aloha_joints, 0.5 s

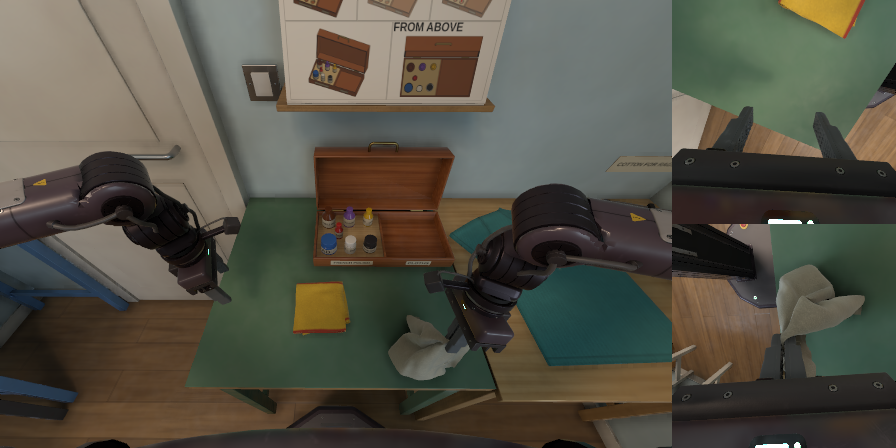R joints 113 68 -116 138 -78 18 70, 277 -212 943, -24 14 -96, 97 -1 -24, 2. L joints 114 67 -117 124 -73 7 76, 399 243 944, 5 -13 -99, -94 -34 0, 68. Torso joints 722. Base. Head 0 48. Camera 133 0 1432, 67 0 -75, 0 -100 0
[1.990, 1.167, -2.042, 2.170, -1.273, 0.118, 1.329, 0.62, 1.970, 1.183, -2.026, 2.403, -1.361, 0.311, 1.222, 0.02, 0.722, 0.000, 0.000, 0.000, 0.000, 0.838]

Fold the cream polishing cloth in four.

[1.990, 1.167, -2.042, 2.171, -1.273, 0.118, 1.329, 0.62, 1.981, 1.192, -2.013, 2.411, -1.358, 0.308, 1.224, 0.04, 0.722, 0.000, 0.000, 0.000, 0.000, 0.838]
